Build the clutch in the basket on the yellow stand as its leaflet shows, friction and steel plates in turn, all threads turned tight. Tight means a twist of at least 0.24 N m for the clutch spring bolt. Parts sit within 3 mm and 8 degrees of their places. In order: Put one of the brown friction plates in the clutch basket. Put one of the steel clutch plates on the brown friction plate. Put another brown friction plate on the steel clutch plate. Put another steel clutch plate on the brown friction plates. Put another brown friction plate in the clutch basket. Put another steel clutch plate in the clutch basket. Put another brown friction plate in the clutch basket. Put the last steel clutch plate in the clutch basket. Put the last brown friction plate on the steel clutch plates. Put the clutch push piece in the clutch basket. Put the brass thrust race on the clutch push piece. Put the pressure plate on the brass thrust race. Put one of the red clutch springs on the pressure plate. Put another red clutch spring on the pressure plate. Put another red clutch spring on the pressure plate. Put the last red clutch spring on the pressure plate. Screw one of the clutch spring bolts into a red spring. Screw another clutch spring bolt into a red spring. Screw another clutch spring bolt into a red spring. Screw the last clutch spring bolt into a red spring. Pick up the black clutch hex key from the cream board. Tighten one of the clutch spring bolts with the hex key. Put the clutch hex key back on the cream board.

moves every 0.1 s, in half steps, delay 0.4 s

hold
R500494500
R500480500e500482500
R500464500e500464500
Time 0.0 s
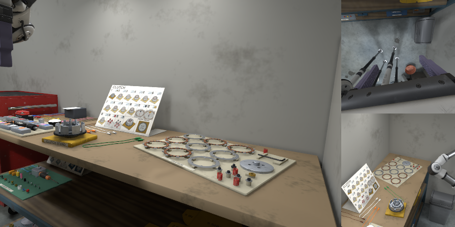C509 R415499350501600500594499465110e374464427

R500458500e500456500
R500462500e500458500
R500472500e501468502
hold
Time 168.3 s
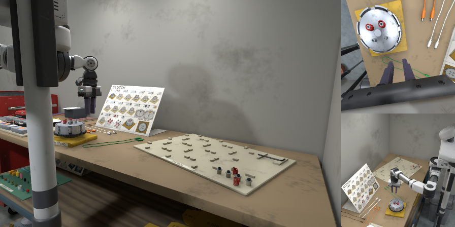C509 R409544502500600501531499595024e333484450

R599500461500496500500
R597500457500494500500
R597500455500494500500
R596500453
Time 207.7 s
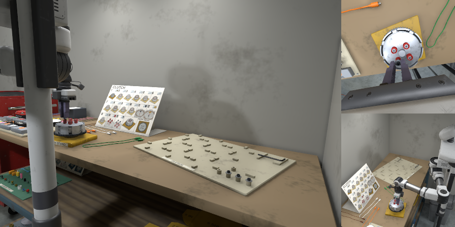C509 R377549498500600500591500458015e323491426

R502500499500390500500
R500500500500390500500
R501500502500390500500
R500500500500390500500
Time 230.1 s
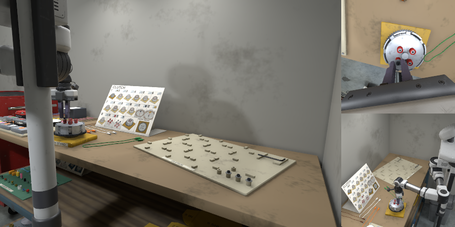C509 R377550498500600500600500502015e323491426

R502500499500396500500
R500500500500396500500
R500500500498398501500
R500500500498398501500
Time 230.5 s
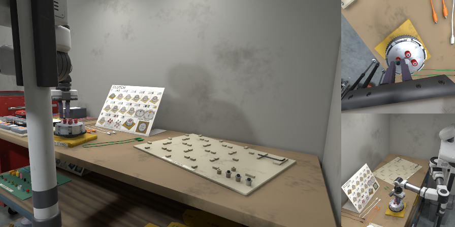C509 R377550498501600500564500577015e323490426

R500500500500398500500
R500500500500398500500e499500496
R500500500500398500500
R500500500500398500500
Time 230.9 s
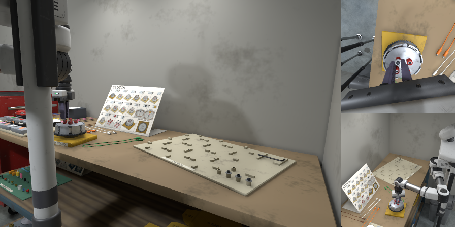C509 R377550498501600500492500600015e323489426

R500500500498396501500
R500500500498396501500
R500500500500398500500
R500500500500398500500e499496496
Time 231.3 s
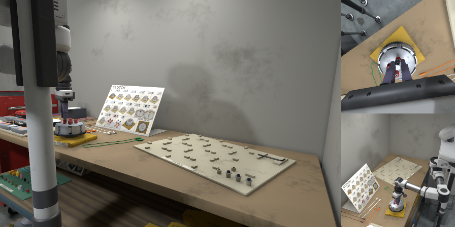C509 R377550498501600501425500566015e323488425

R498500501500398500500
R500500500500404500500
R500500500500440500500
R500500500500478500500
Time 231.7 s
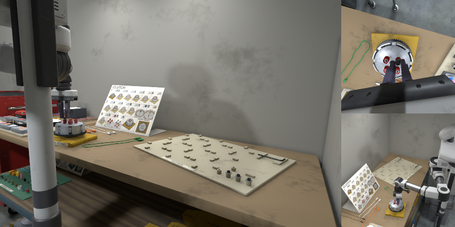C509 R377550498501600501400501496015e323486426

hold
R500500500500500500485
hold
hold
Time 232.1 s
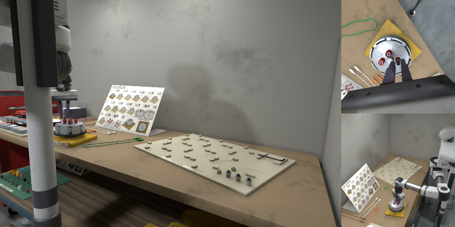C509 R377550498501600501417501444015e323485425

hold
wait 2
R500500500500508500500
R500500500500544500500
R500500500500582500500
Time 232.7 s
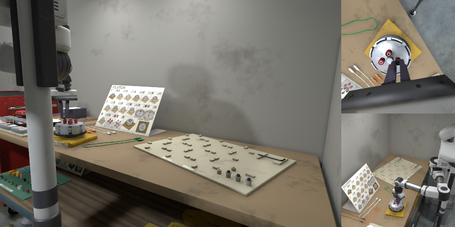C509 R377550498501600501418501443009e323485425

R500500500500598500500e497516499
R500500500500602500500
R500500500502602499500
R500500500502602499500
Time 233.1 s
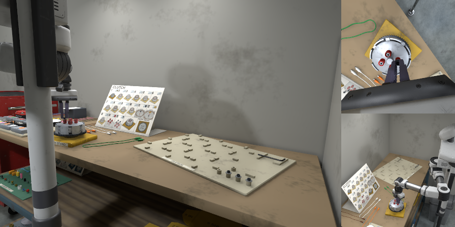C509 R377550498501600501414501448008e323485425

R500500500500604500500
R500500500500604500500
R500500500500602500500
R500498500502602499500
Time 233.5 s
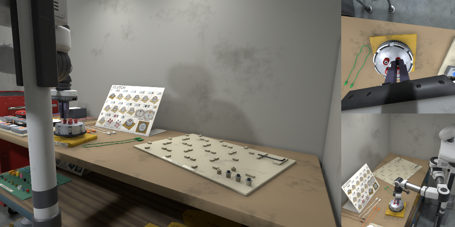C509 R377550498501600500402501519008e323487425

R500498500502604499500e500514500
R500498500500604500500
R500500500500604500500
R500500500500602500500
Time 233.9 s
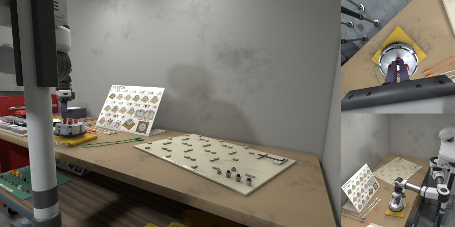C509 R377550498501600500450500587008e323488426

R500500500500602500500
R500500500500604500500
R500500500502604499500e499508498
R500500500502604499500
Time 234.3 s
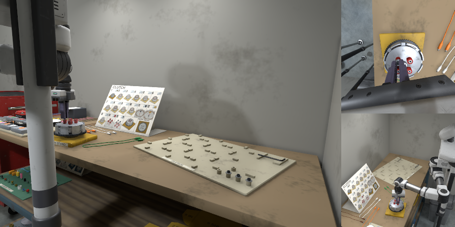C509 R377550498501600500525499597008e323490425

R500500500500604500500
R500500500500604500500
R500500500502604499500
R500500500502596499510e499510498
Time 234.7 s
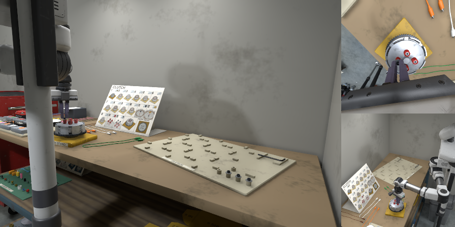C509 R377550498501600500585499553008e323491426

R500500500500560500508
R500500500500522500500
hold
hold
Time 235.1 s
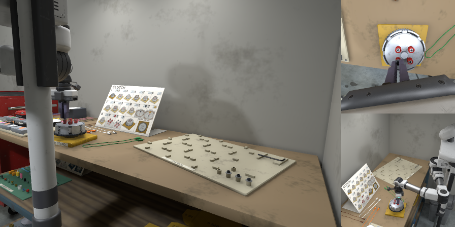C509 R377550498501600500598499479008e323491426

hold
hold
hold
R500484500
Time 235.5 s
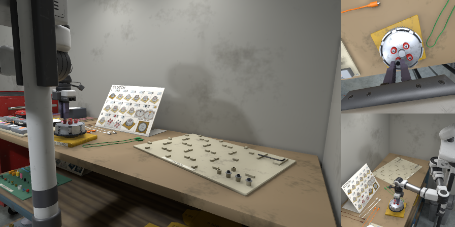C509 R377550498501600500589500454013e323492426

R506468500500498500500
R535466503500486500500
R569476503500472500500
R588488503500466500500
R596496500500464500500
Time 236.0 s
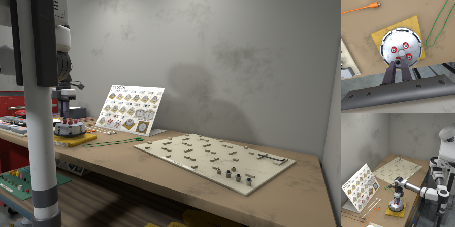C509 R377549498501600500589499454016e323491426

R596498496500462500500
R595500492500462500500
R594500490500462500500
R595500486500462500500
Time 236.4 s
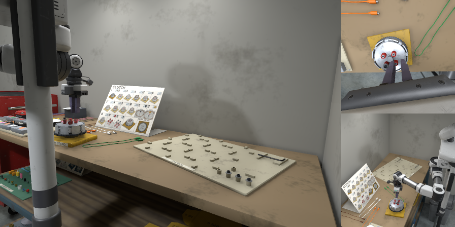C509 R392543499500600500596500473016e326487435

R595500481500462500500
R594500479499462498500
R591500476499462498500
R590500472500462500500
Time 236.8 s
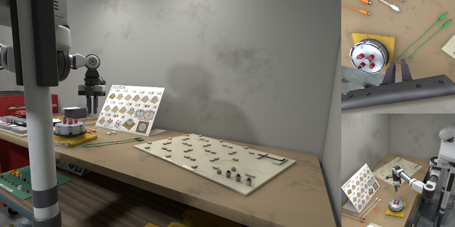C509 R413543497500600501600500501016e333485451

R591500470500464500500
R590500468500464500500
R587500465500462500500
R586500461500462500500
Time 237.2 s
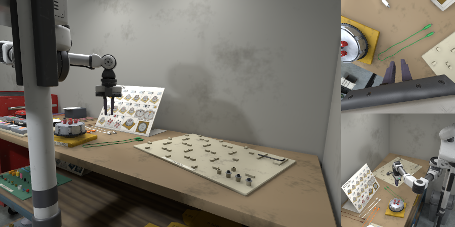C509 R433543493500600500596500529016e345482466

R585500457499462498500
R584500455499462498500
R583500454500462500500
R583500452502462499500
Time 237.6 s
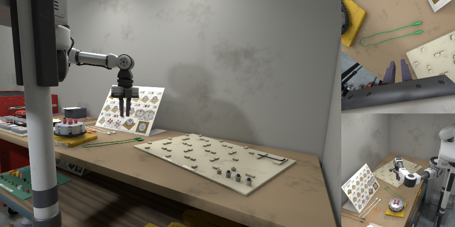C509 R453543485499600500584500554016e361479480

R582500450502462499500
R579500449500462500500
R579500447500464500500
R578500445499464498500
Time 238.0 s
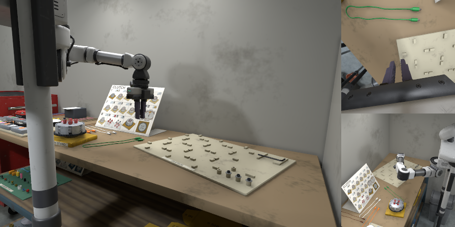C509 R471543476500600500566500575016e380476489

R577500443499462498500
R575500442500462500500
R574500440502462499500
R573500438501462497500
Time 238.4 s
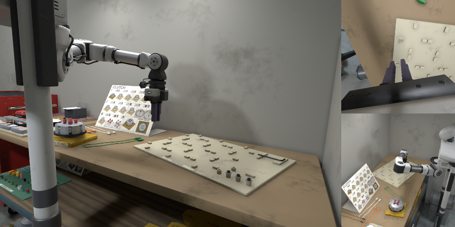C509 R489543464499600500543500590016e402473493

R573498438499464498500
R572500439500464500500
R571500437500462500500
R570500435501462497500
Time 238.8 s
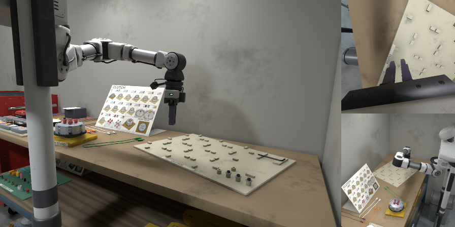C509 R506543451500600500515500599016e424471492

R570500435501464497500
R570502435500464500500
R570506435500462500500
R566514436499462498500
